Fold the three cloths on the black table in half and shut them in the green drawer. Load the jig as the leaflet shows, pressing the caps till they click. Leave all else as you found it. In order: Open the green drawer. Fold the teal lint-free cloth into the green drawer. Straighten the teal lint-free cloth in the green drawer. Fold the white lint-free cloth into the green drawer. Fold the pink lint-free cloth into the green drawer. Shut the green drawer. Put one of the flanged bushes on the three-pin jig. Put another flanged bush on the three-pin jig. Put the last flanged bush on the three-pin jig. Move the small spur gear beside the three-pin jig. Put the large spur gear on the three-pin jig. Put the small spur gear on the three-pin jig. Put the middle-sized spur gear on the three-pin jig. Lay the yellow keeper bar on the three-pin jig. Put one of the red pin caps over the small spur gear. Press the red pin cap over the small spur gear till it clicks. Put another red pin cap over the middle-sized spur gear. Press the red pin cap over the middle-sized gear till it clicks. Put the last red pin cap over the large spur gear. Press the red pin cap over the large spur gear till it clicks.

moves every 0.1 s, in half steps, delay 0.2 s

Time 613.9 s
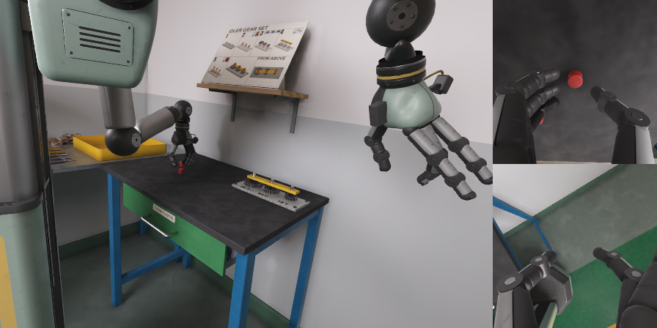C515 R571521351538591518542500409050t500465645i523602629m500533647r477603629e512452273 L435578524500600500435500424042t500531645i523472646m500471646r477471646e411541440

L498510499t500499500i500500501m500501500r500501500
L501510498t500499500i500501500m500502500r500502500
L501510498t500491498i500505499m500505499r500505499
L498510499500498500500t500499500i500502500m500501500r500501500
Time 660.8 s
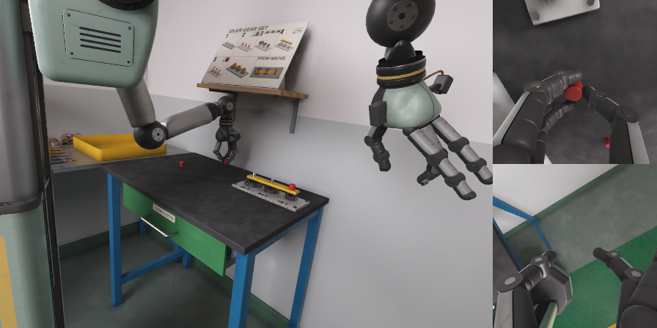C515 R571521351538591518542500409050t500465645i523602629m500533647r477603629e512452273 L485568522506600506419508442019t500517645i523500645m500480647r477496645e426537455

L537496467501492498500
L539496468499492497500
L539496468499492497500
L539496468501492498500
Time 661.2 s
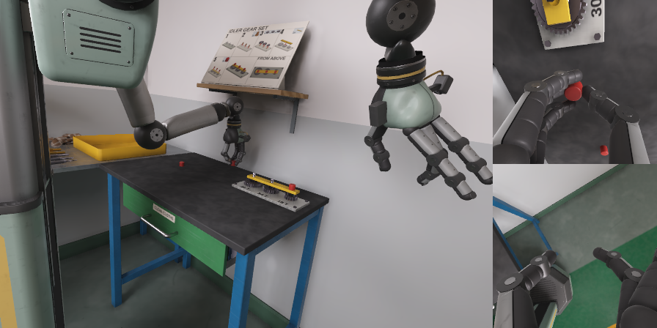C515 R571521351538591518542500409050t500465645i523602629m500533647r477603629e512452273 L493568515506600507422509438019t500517645i523500645m500480647r477496645e426537455

L538496470501492498500
L541496469498494499500
L541496469498494499500
L539498468498494499500
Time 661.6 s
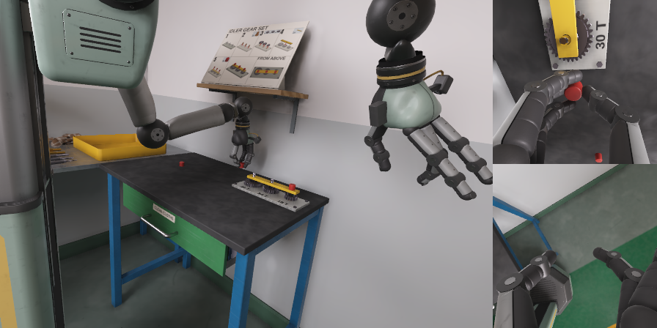C515 R571521351538591518542500409050t500465645i523602629m500533647r477603629e512452273 L503567507507599508427511432019t500517645i523500645m500480647r477496645e428536456

L539498468499494497500
L541496469499494497500
L540498471498492499500
L542498470
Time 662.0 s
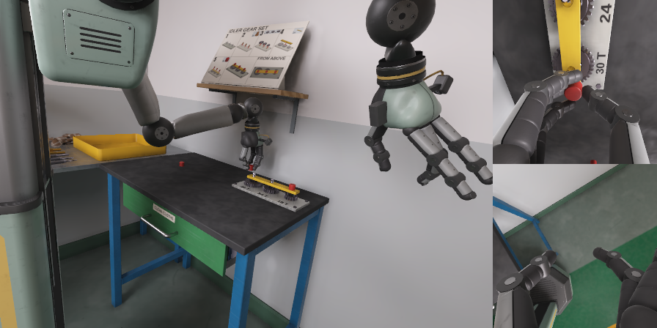C515 R571521351538591518542500409050t500465645i523602629m500533647r477603629e512452273 L513567500507599508430510429019t500517645i523500645m500480647r477496645e432534457

L540498471497496501500
L541498472497496501500
L541502474496496503500
L538502474496496503500
